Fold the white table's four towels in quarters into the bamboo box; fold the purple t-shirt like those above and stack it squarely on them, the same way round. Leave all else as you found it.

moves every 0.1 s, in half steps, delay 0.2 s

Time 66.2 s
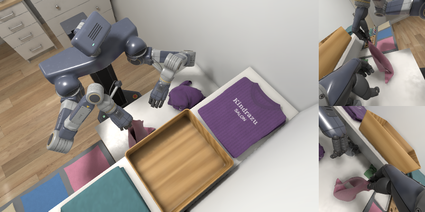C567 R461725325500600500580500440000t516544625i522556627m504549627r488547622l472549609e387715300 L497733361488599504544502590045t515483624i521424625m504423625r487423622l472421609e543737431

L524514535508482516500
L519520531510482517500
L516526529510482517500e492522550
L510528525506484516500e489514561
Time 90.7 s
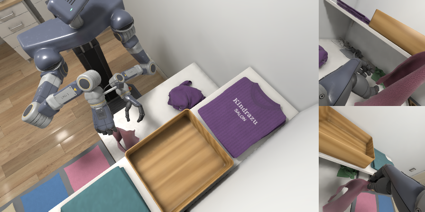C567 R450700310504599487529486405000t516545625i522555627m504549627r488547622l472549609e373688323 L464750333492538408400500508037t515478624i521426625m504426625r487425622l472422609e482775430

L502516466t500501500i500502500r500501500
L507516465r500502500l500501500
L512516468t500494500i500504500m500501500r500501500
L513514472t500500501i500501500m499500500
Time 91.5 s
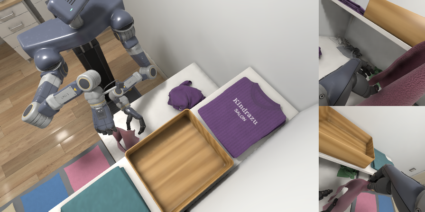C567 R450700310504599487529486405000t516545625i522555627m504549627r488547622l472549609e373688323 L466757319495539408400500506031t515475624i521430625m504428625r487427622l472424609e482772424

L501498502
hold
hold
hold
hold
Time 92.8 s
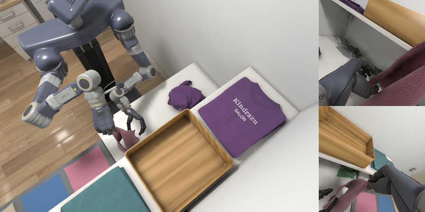C567 R450700310504599487529486405000t516545625i522555627m504549627r488547622l472549609e373688323 L467757319495539408400500506031t515476624i521430625m504430625r487429622l472427609e482772424

Lt500496500i500505500m500505500r500505500l500505500
Lt500496500i500505500m500505500r500505500l500505500
Lt500496500i500505500m500505500r500505500l500505500
Lt500496500i500505500m500505500r500505500l500506500
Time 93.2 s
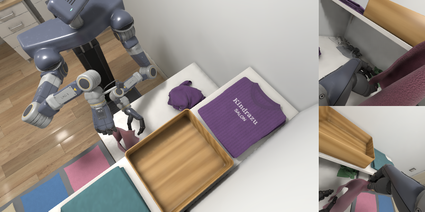C567 R450700310504599487529486405000t516545625i522555627m504549627r488547622l472549609e373688323 L467757319495539408400500506021t515472624i521436625m504436625r487435622l473433609e482772424

Lt500496500i500505500m500505500r500505500l500506500
Lt500496500i500506500m500505500r500505500l500506500
Lt499496500i500506500m500505500r500505500l500506500
Lt499496500i500506500m500505500r500505500l500506500
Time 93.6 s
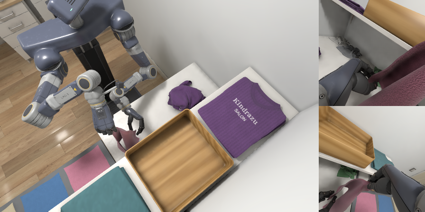C567 R450700310504599487529486405000t516545625i522555627m504549627r488547622l472549609e373688323 L467757319495539408400500506009t516466624i521443626m504443625r487442622l472440609e482772424

Lt500495500i500506499m500505500r500505500l500506500
Lt500495500i500507499m500506500r500506500l500506500
Lt500493499m500506499r500506500
Lt501488497i499507498m500504498
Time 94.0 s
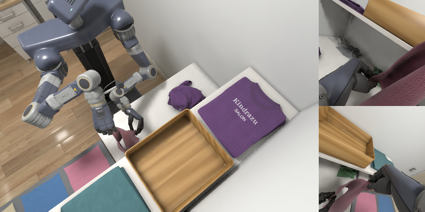C567 R450700310504599487529486405000t516545625i522555627m504549627r488547622l472549609e373688323 L467757319495539408400500506001t515464625i521448626m504448626r487448622l472448610e482772424

Lt503470487i498516493m501509495
Lt506455476i497524488m502514492
Lt507453471i498528485m502515491
hold
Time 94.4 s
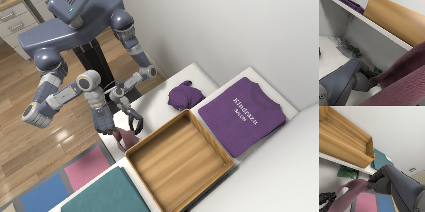C567 R450700310504599487529486405000t516545625i522555627m504549627r488547622l472549609e373688323 L467757319495539408400500506000t514462625i519449626m504449626r487453622l472451610e482772424

Lm503512493
Lt506454472
hold
Lm501513493
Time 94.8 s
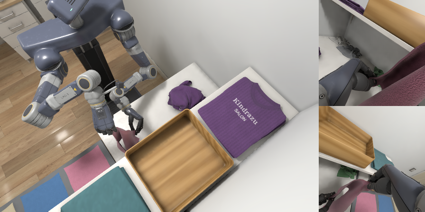C567 R450700310504599487529486405000t516545625i522555627m504549627r488547622l472549609e373688323 L467757319495539408400500506000t516461625i521449626m503453625r487453622l472451610e482772424

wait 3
Lm501513492
hold
L501496504500500498500e508496500
R500498502498498500500 L506494510501502496500e512496503
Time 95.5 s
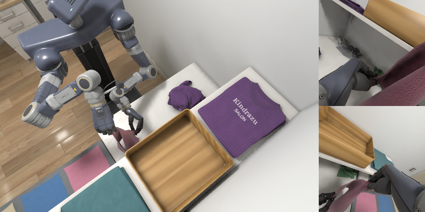C567 R450700310504599487529486405000t516545625i522555627m504549627r488547622l472549609e373688323 L467757319495539408400500506000t516460625i521449626m504452625r487453622l472451610e482772424

R499498504498496500500 L515488516503504495500
R499496504498494500500 L521480524506508491500
R499494504498494500500 L528472529509510488500
R499494504496492499500 L533468533512512486500
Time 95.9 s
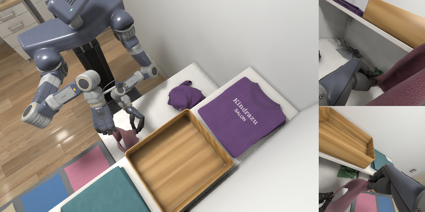C567 R450700310505599486531485406000t516545625i522555627m504549627r488547622l472549609e372689323 L470754322493542409400504509000t516460625i521449626m504453625r487453622l472451610e485772427

R499494504496492499500 L533466533512512486500
R500494502496492499500 L532466530510512486500e534486521
R500494502497490497500 L532466530510512484500
R499494504497490497500 L530466528512512484500
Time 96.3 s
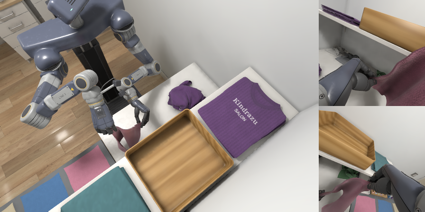C567 R450699310506598484537482409000t516545625i522555627m504549627r488547622l472549609e370689322 L477748329490550414403513519000t516460625i521449626m504453625r487453622l472451610e491770432

R499494504496492499500 L527466525512512484500
R500494502496492499500 L526464521512512484500
R500494502496492499500 L524464518512514486500
R498494501498492500500 L523464516512514486500e540464504
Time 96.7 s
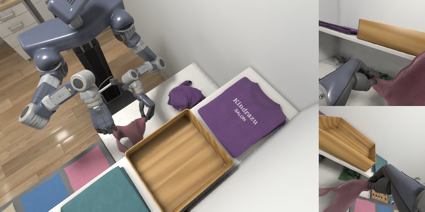C567 R450698310509598482543480412000t516545625i522555627m504549627r488547622l472549609e368691322 L483741335489559420407522529000t516460625i521449626m504453625r487453622l472451610e498765434

R498492501499490498500 L523462516510512484500e541460502
R500492502497490497500 L521462513510512484500
R500494502496492499500 L519462513512512486500
R500494500496492499500 L522462512512512486500
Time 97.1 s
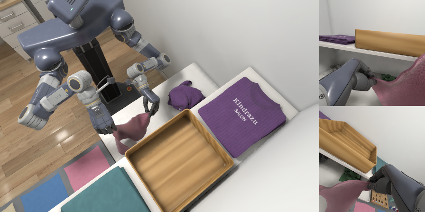C567 R450697310511598481548478415000t516545625i522555627m504549627r488547622l472549609e367691322 L488734338489566426413529539000t516460625i521448626m504453625r487453622l472451610e505759435

R500494498499492498500 L520462509512512484500
R500492498499492498500 L518462509512512484500
R500492498497492497500 L517460506510512484500e529452501
R500494500497492497500 L515460506510512486500e527450500
